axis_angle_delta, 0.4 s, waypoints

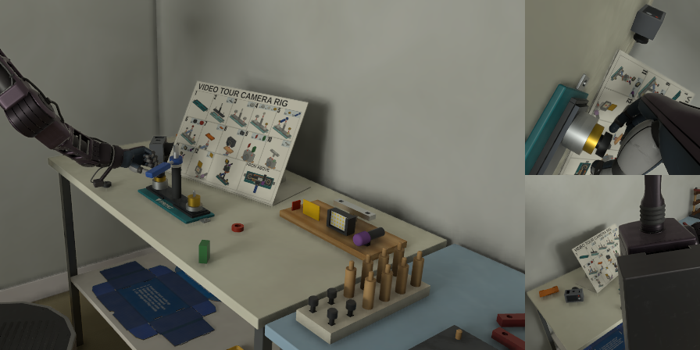R 533 5 65, 90 -29 -33, 31 95 0, 24, tips 13 14 104, 13 65 105, 5 37 62, -8 34 55, -18 33 49. Base. Camera 595 -1591 636, 14 93 -34, 99 -14 3

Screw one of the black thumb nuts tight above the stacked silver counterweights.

position: -0.1 -0.3 -0.2; rotation: 0.00 0.03 1.00 28.6; gripper: 2.5; thumb: 0.0 0.0 0.0; index: 0.0 0.0 0.0; middle: 0.0 0.0 0.0; ring: 0.0 0.0 -0.1; little: 0.0 0.0 0.0
base: 0.0 0.0 0.0
